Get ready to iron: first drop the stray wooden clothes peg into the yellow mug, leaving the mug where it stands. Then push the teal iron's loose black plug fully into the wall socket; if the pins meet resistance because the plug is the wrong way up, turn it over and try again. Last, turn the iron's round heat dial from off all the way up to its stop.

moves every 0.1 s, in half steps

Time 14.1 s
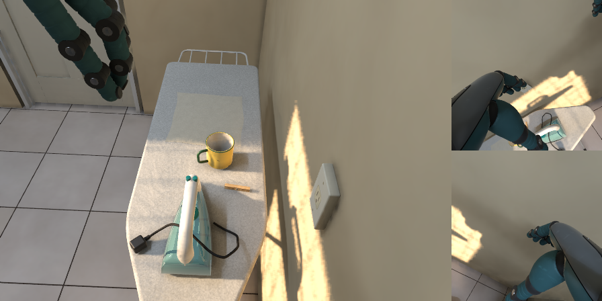C547 R495556238500600500600500496096t515488623i521606624m504606625r487607622l472604602e443541187 L467536305500600500400500503096t515512623i521394624m504394625r487393622l472396602e412544318

R496500498 L496500498r500501500
L501512506500496500500t500494501i500506501m500506500r500506500l500504502
L508530518502490499500t500489501i500511501m500512500r500512500l500509504
L514550531502484499500t500488501i500512501m500512500r500512500
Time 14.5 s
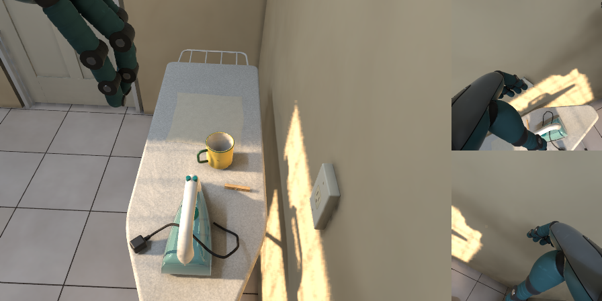C547 R495556238500600500600500496096t515488623i521606624m504606625r487607622l472604602e443541187 L468541308500600500400500498086t515504624i521403626m504402625r488402622l472402605e410546320

L519568544501480497500t500487500i500512500m500512500r500512500
L522578550501476497500t500488500i500511500m500512500r500512500l501506503
L524580549502476499500t500488500i500511500m500512500r500512500l501510503
L524580549503476498500t500487500i500511500m500512500r500512500l501515502
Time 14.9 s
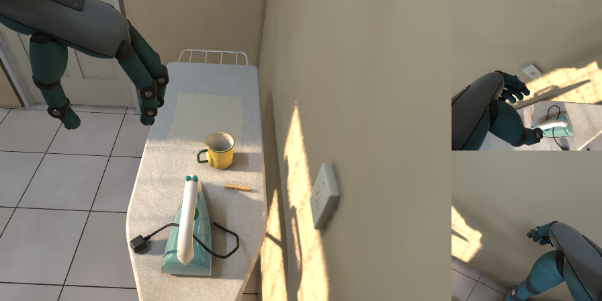C547 R495556239500600500600500496096t515488623i521606624m504606625r487607622l472604602e443541187 L474558320501600501402501480057t515489624i521417626m504417625r488417622l473412609e407556332

L524580549503476498500t500489500i500511500m500512500r500512500l500514501
L524578549501476497500t500490500i500512500m500512500r500511500l500511500
L525578550501476497500t500492500i500506500m500505500r500505500l500505500
L523580551503476498500t500498500i500504500m500504500r500504500l500504500
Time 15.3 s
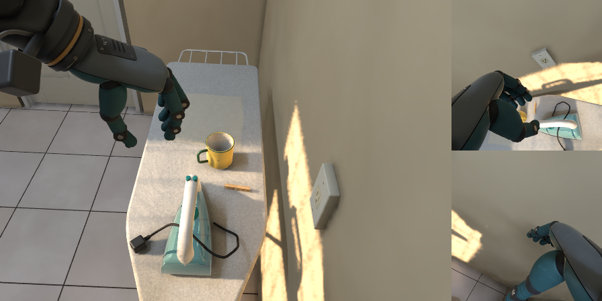C547 R495556238500600500600500496096t515488623i521606624m504606625r487607622l472604602e443541187 L480577332503600502407503462033t515477625i521429626m504429625r488428622l473425609e408569341

L523580551503474498500t500498500l500503500
L523580551502474499500t500495499i500505499m500503499l500503500
L525578550502476499500t500498500i500501500m500501500
L524578549503476498500e509550516
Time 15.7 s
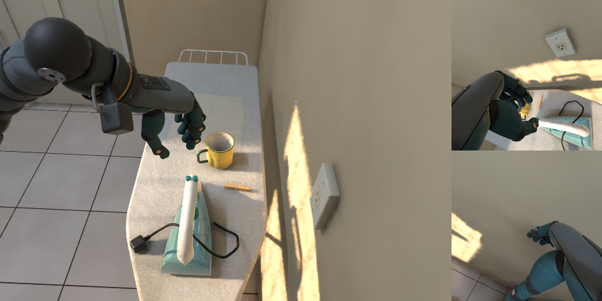C547 R495556238500600500600500496096t515488623i521606624m504606625r487607622l472604602e443541186 L487595344503600504417505445028t515474624i521432625m504431625r488430622l473428609e412583347

L524580549503476498500e492530507
L522580550503476498500t500501500e492516502
L521580552502476499500e494508501
L524580553502474499500e503502501
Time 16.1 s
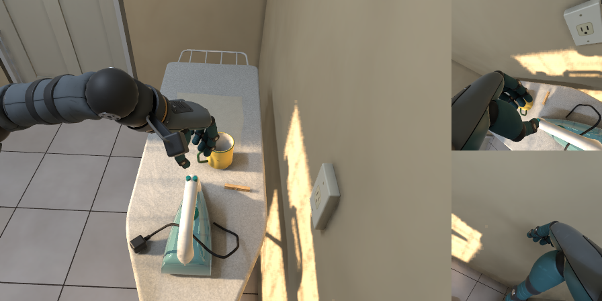C547 R495556238500600500600500496096t515488623i521606624m504606625r487607622l472604602e443541186 L492611354503600505426506433029t515476624i521431626m504431625r488430622l473428609e410588348

L524580553503474498500e513504502
L523580551503474498500e519518505
L523580551503476498500
L524580553503476498500
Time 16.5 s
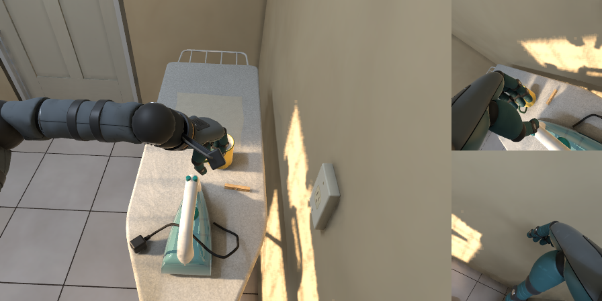C547 R495556238500600500600500496096t515488623i521606624m504606625r487607622l472604602e443541186 L499631367503600508442508419030t515476624i521431626m504431625r488430622l473428609e414591349

L524580553501474497500
L521580552501474497500
L521580552503474498500
L522580554503474498500
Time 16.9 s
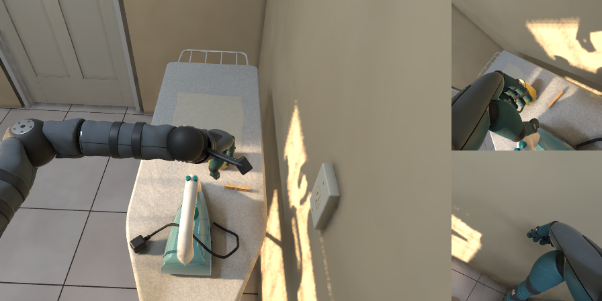C547 R495556238500600500600500496096t515488623i521606624m504606625r487607622l472604602e443541186 L505650379503600509459510409030t515476624i521431626m504431625r488430622l473428609e423601349

L524580553503474498500
L524580553503474498500
L522580554503474498500
L517570545502478499500
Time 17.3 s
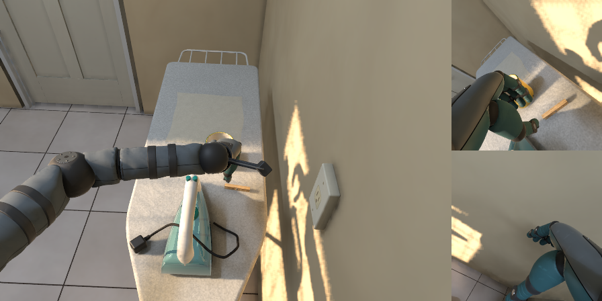C547 R495556238500600500600500496096t515488623i521606624m504606625r487607622l472604602e443541186 L511667391502599511477511403030t515476624i521431626m504431625r488430622l473428609e436616345

L510554533502482499500
L503530521
L497512506502496499500
hold
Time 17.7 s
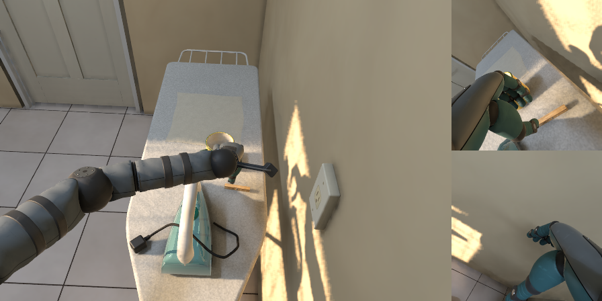C547 R495556238500600500600500496096t515488623i521606624m504606625r487607622l472604602e443541186 L513673395502599512483512402030t515476624i521431626m504431625r488430622l473428609e444621341

L495498499
hold
hold
R498500497
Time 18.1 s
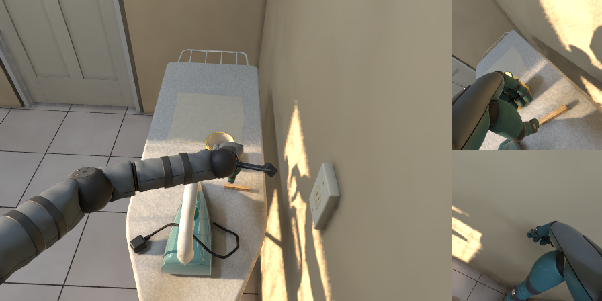C547 R495556238500600500600500496096t515488623i521606624m504606625r487607622l472604602e443541186 L513673395502599512483512402030t515476624i521431626m504431625r488430622l473428609e444621341

L495498496
L493496495
hold
hold
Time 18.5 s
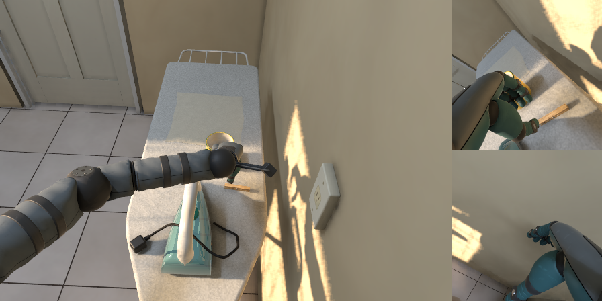C547 R495556238500600500600500496096t515488623i521606624m504606625r487607622l472604602e443541186 L513673395502599512483512402030t515476624i521431626m504431625r488430622l473428609e443621341

hold
L498520497500498500500t500498500i500503500m500502500r500502500l500502500
L498542497t500497500m500501500r500503500l500503500
L498548497500498500500t501492498i500505499m500502499
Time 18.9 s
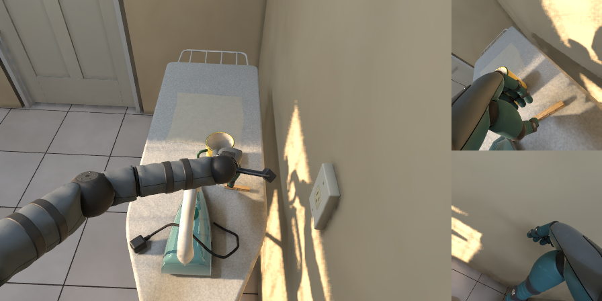C547 R495556238500600500600500496096t515488623i521606624m504606625r487607622l472604602e443541186 L513679395502599512484512402026t515474624i521434626m504432625r488433622l473430609e445623340

L499546498t500499500i500501500m500501500r500501500
L501536497i500499500m500501500
L498524497t499502501
L495510496i500499500
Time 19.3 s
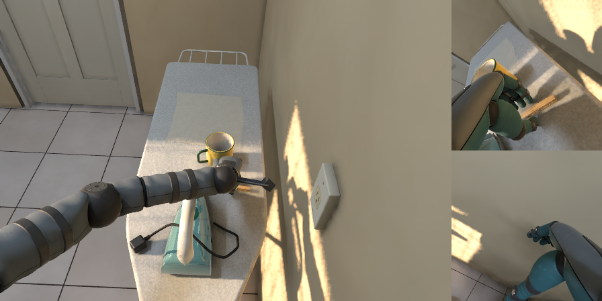C547 R495556238500600500600500496096t515488623i521606624m504606625r487607622l472604602e443541186 L513687395502599512485512402024t515473624i521434625m504433625r488433622l473431609e448627336

L495502496
hold
Lt500497500i500503500m500503500r500503500l500503500
Lt500495500i500505500m500505500r500505500l500505500
Li500505500r500505500l500505500
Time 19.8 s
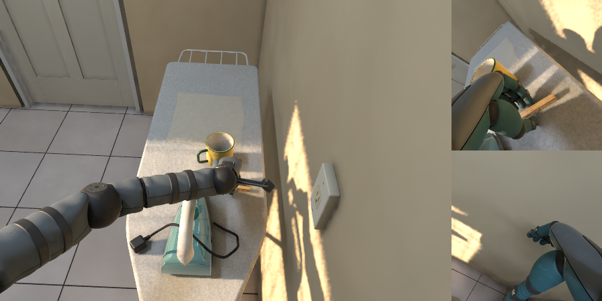C547 R495556238500600500600500496096t515488623i521606624m504606625r487607622l472604602e443541186 L513687395502599512485512402019t515470624i521436626m504436625r488436622l472433609e448627336

Lt500496500i500505500m500505500r500505500l500505500
L498498497499498498500t500496500i500505500m500505500r500505500l500505500
Lt500496500i500506500m500505500r500505500l500505500
L496496498500500500500t500496500i500506500m500505500r500505500l500505500
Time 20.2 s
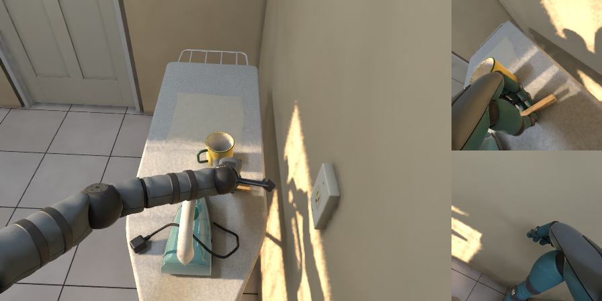C547 R495556238500600500600500496096t515488623i521606624m504606625r487607622l472604602e443541186 L513687395502599511486512402009t515466624i521442626m504442625r488442622l472440609e448627336

Lt500501500i500503500m500505500r500505500l500505500
Lt500495498i500503498m500501499r500505500l500505500
Lt501488496i500505497m500501498
Lt502481493i499508497m500502498
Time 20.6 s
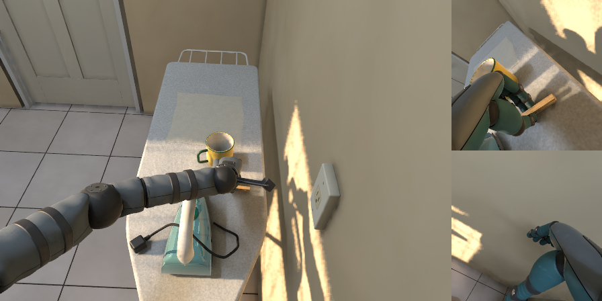C547 R495556238500600500600500496096t515488623i521606624m504606625r487607622l472604602e443541186 L513687395502599511485512402006t515465624i521444625m504444625r487447622l472446609e448627336

Lr500503499
Lm500504498
Lt501485495i499511496r501503498
Lr501502499
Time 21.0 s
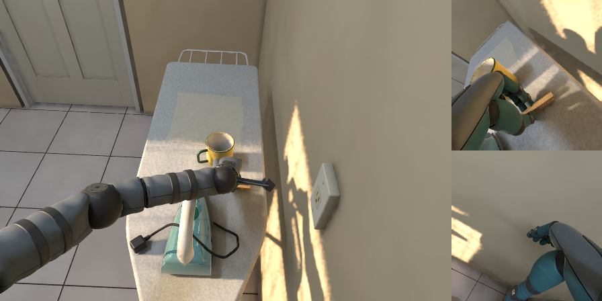C547 R495556238500600500600500496096t515488623i521606624m504606625r487607622l472604602e443541186 L513687395502599512485512402005t516463623i520442626m504443625r487449621l472446609e448627336

Li500512495
hold
L495494496t500490497i500508497m500503499r500501500
L495474496
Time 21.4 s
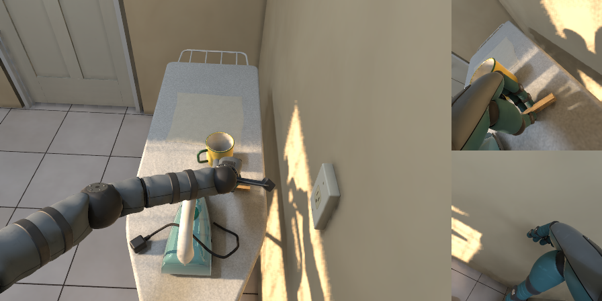C547 R495556238500600500600500496096t515488623i521606624m504606625r487607622l472604602e443541186 L513687395502599512485512402005t515464624i521444625m504443625r488449621l472446609e448627336

L496452498
L496440500505508504500
L495436503511516510500
L496440505514520513500
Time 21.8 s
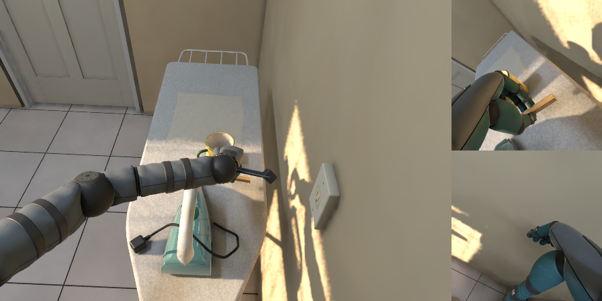C547 R495556238500600500600500496096t515488623i521606624m504606625r487607622l472604602e443541186 L513677396500599514481514403006t515464624i521444625m504443625r488449622l472446609e444622340

L496444505518524515500
L493448511518526515500
L491454517516526516500
L488460523516526516500
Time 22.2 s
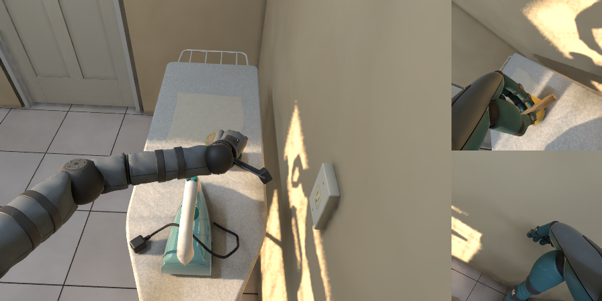C547 R495556238500600500600500496096t515488623i521606624m504606625r487607622l472604602e443541186 L512664400492595529459524412006t515464624i521444625m504443625r488449622l472446609e440618343

L484464532518526515500
L483472538518526515500
L482480541518526515500t500487496
L480490544518524515500t500486495i499509497
